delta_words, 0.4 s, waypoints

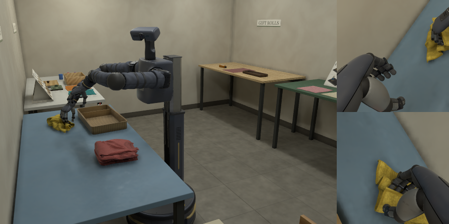R -708 672 1986, 0 100 0, -52 0 -85, 30, tips 15 24 124, 21 69 125, 4 69 125, -12 69 121, -28 71 109. L -567 492 1769, -10 100 1, 99 10 -7, 50, tips 15 -14 124, 21 -79 126, 4 -79 125, -13 -80 121, -28 -82 109. Base. Camera 724, 0 30 96, 100 1 0

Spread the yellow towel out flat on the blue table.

R right 0 close 13t500506500i500492500m500492500r500492500l501492500 L open 1t500500500i500500500m500500500r500500500l500500500
